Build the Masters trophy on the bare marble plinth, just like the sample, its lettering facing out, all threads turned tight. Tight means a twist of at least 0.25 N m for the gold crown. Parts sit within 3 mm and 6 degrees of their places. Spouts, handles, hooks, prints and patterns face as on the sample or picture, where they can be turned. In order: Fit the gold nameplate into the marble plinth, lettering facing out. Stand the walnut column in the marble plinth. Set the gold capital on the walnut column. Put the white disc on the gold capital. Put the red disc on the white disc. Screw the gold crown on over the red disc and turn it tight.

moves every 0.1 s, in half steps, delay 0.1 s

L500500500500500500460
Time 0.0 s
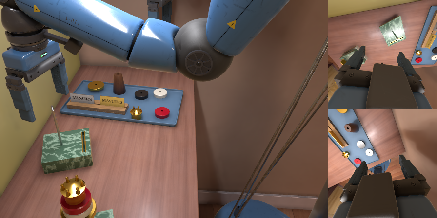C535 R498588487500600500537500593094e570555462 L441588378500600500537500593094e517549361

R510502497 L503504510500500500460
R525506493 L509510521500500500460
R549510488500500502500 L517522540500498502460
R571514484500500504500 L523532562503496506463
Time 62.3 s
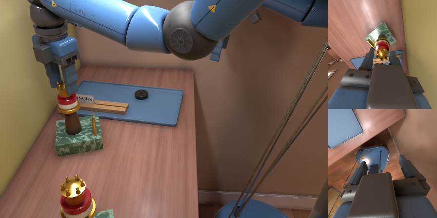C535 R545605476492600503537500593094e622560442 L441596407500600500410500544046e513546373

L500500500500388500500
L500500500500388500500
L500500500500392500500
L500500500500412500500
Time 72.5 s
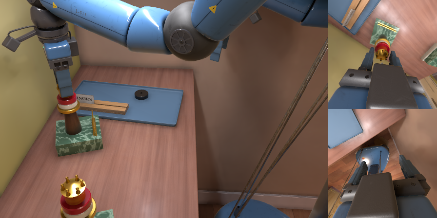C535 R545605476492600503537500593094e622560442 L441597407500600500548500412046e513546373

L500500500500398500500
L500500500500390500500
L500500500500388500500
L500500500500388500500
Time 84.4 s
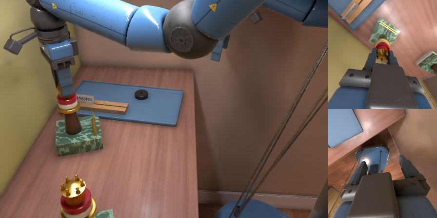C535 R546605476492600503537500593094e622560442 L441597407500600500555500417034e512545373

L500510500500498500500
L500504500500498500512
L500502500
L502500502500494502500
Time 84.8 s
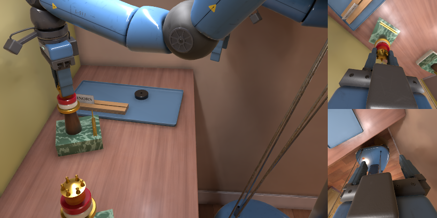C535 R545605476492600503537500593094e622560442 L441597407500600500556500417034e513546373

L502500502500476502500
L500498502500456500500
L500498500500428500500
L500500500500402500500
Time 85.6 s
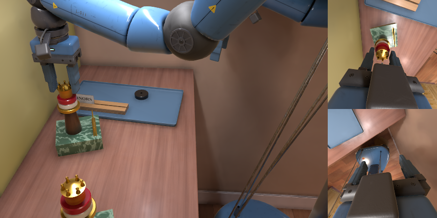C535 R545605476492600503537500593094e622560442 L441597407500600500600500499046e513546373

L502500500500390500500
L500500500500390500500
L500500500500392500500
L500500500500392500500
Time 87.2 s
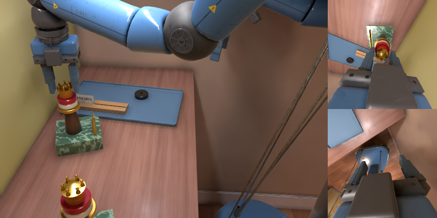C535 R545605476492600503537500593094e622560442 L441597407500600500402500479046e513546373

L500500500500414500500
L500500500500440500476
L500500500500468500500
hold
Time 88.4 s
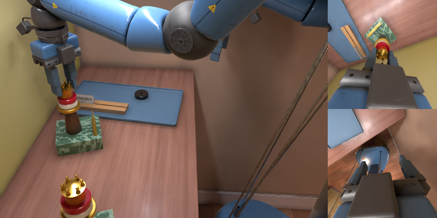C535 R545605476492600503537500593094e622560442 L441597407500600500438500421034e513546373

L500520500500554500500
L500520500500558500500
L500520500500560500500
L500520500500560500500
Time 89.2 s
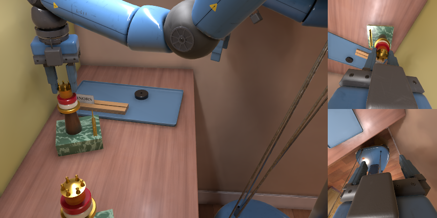C535 R546605476492600503537500593094e622560442 L441597407500600500400500493034e513545373

L500520500500560500500
L500520500500560500500
L500520500500558500500
L500520500500560500500
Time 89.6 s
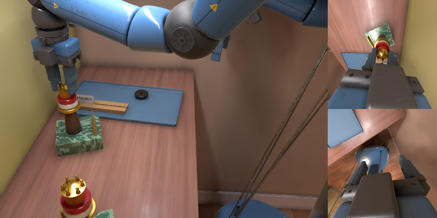C535 R546605476492600503537500593094e622560442 L441597407500600500407500537034e513546373

L500520500500560500500
L500520500500560500500
L500520500500560500500
L500520500500560500500
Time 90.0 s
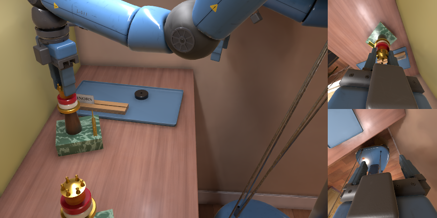C535 R546605476492600503537500593094e622560442 L441597407500600500433500574034e513546373

L500520500500560500500
L500520500500560500500
L500520500500560500500
L500520500500560500500
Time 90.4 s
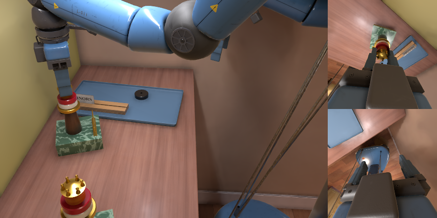C535 R546605476492600503537500593094e622560442 L441597407500600500472500596034e513546373

L500520500500560500500
L500520500500560500500
L500520500500560500500
L500520500500560500500
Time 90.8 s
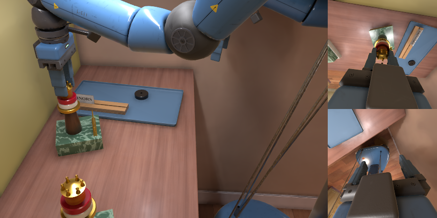C535 R546605476492600503537500593094e622560442 L441597407500600500517500599034e513546373

L500520500500560500500
L500520500500560500500
L500520500500560500500
L500520500498560500500
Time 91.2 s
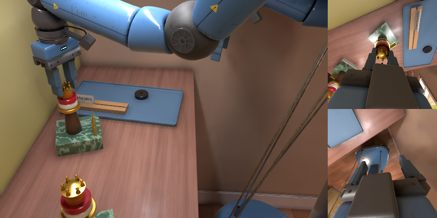C535 R546605476492600503537500593094e622560442 L441597407500600500559500581034e513546373

L500520500498560500500
L500520500500556500500
L500520500498542500500
L500520500498530500500
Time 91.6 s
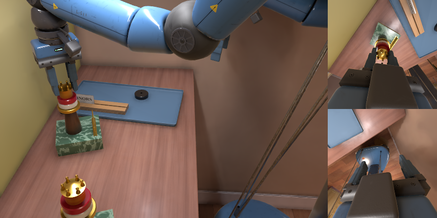C535 R546605476492600503537500593094e622560442 L441597407500600501587500548034e513546373

L500520500498524500500
L500520500498520500500
L500520500500520500500
L500520500500522500500
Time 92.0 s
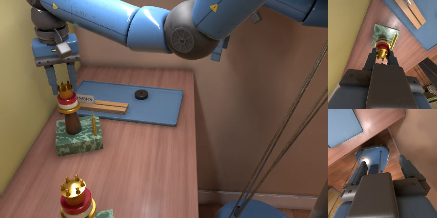C535 R546605476492600503537500593094e622560442 L441598407500600500595500532034e513546373

L500520500498522500500
L500520500498522500500
L500520500500522500500
L500520500500522500500
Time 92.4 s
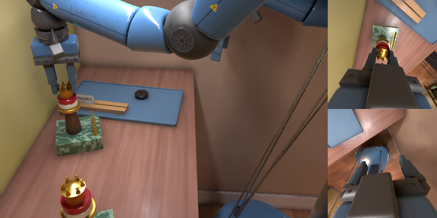C535 R546605476492600503537500593094e622560442 L441598407500600500599500517034e513546373

L496502500500496500500
hold
hold
hold
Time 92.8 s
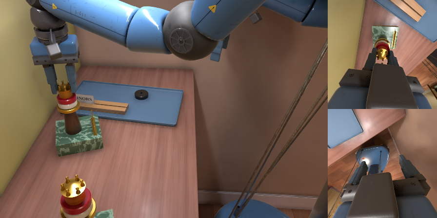C535 R545605476492600503537500593094e622560442 L441598407500600500599500515034e513546373

hold
hold
L500516500
L500528500500504500500
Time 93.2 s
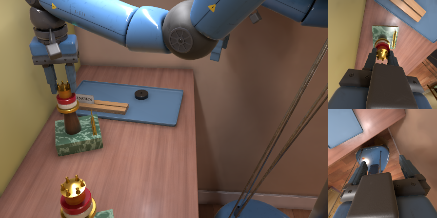C535 R545605476492600503537500593094e622560442 L441598407500600500599500515034e513546373

L500530500500522500500
L500530500500538500500
L500530500498528500500
hold
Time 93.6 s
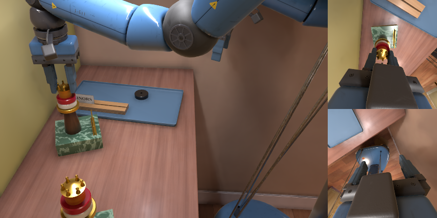C535 R546605476492600503537500593094e622560442 L441598407500600501600500501034e512545373

hold
hold
hold
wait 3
L500518500
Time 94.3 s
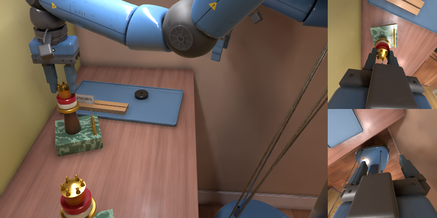C535 R546605476492600503537500593094e622560442 L441598407500600500600500498034e512545374

L500506500500502500520
L500502500
L500500500500500500500
L500490502500502500500
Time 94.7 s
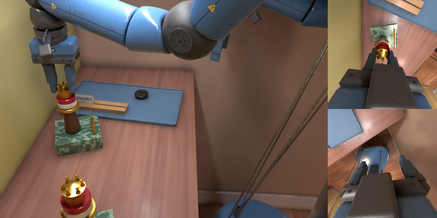C535 R545605476492600503537500593094e622560442 L440598407500600500600500498037e513546373

L503472506500504500500
L507460521
L509456541
L521464560
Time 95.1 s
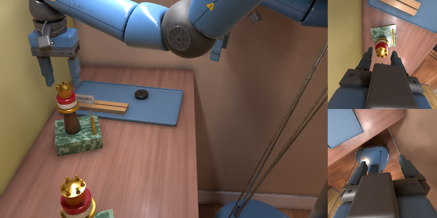C535 R545605476492600503537500593094e622560442 L441592409500600500600500496054e512545375

L534476571
L544488565
L547494555
L537498540
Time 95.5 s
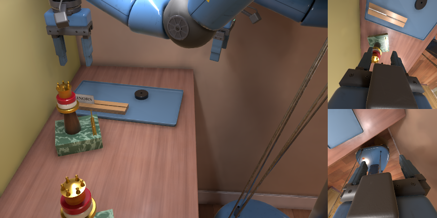C535 R545605476492600503537500593094e622560442 L448587423500600500600500496054e514544381

L525500527
L516500516
L509500511
L505502505
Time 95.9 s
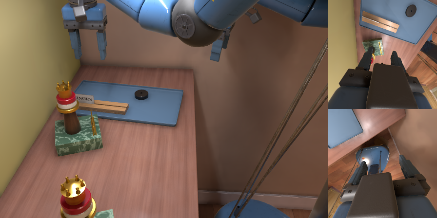C535 R545605476492600503537500593094e622560442 L454586430500600500600500496054e517544384

hold
hold
hold
hold
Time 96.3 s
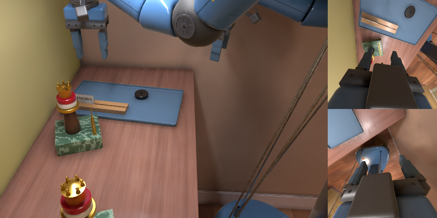C535 R545605476492600503537500593094e622560442 L455586431500600500600500496054e517544384

hold
hold
hold
hold
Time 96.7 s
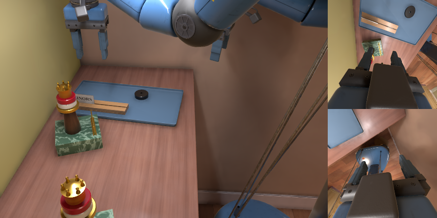C535 R545605476492600503537500593094e622560442 L455587431500600500600500496054e517544384

hold
hold
hold
hold
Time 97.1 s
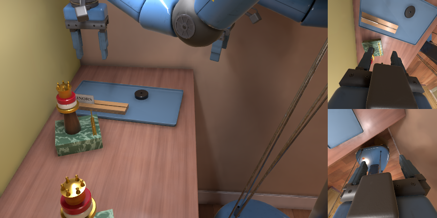C535 R545605476492600503537500593094e622560442 L455587431500600500600500496054e517544384

done
